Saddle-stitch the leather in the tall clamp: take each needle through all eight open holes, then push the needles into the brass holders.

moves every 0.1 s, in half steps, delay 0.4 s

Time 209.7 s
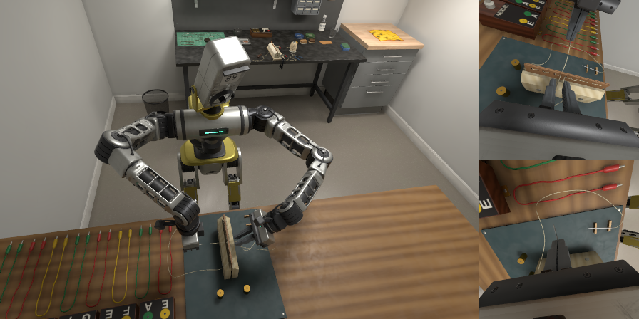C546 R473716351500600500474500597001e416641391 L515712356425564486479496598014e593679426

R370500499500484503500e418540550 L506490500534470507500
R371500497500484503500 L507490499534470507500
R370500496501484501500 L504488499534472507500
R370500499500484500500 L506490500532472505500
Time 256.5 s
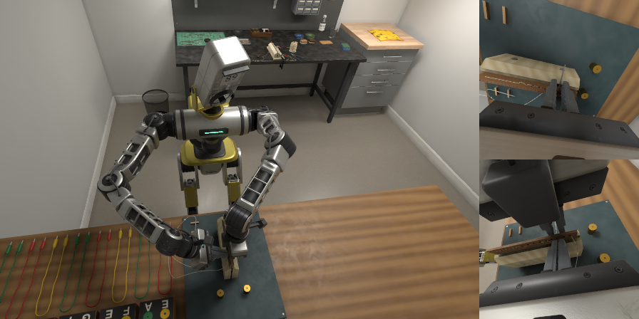C546 R506716345575564514518500402001e411681386 L513716347500600500518500402010e547648409

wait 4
R500500500500500500513
hold
hold
hold
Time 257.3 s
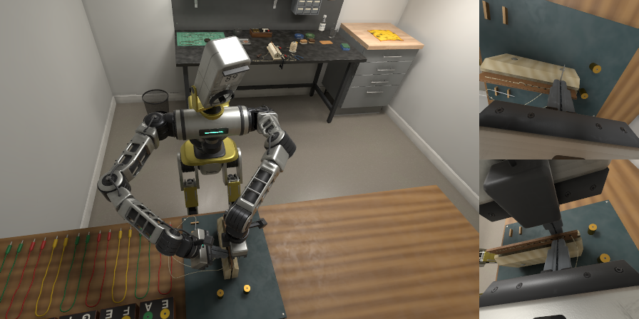C546 R506716345575564514518500402001e411681386 L513716347500600500519500402001e547648409

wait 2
L506500500
L517500503
R499498499 L534500507
R496496498 L552500509e552498509
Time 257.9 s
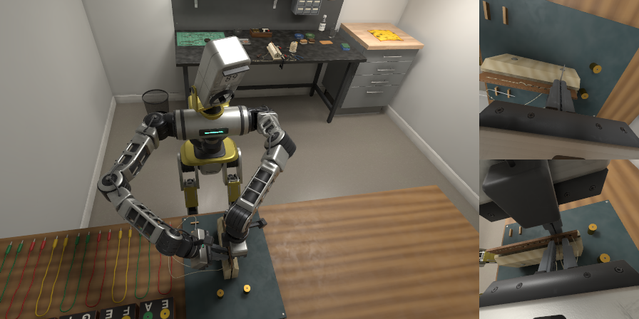C546 R506716345575564514518500402014e411681386 L513716347500600500518500402001e547648409

R493492498 L567500513500502500500e566498515
R487486498 L580502521500504500500
R484484498503502500500 L593500528500508500500
R486484497510508502500 L604498537500514500500
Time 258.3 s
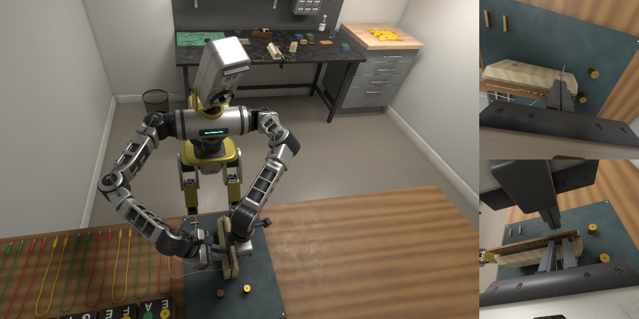C546 R506715345575564514518500402014e411681386 L520716348500600500518500402001e554647411

R492486497517514503500 L612500540500516500500e595502548
R493488498524522505500 L615500543500516500500e592510554
R494490497531526507500e497482500 L615500543501516499500
R494488497534528507500e499480499 L613500542501516499500e575516559
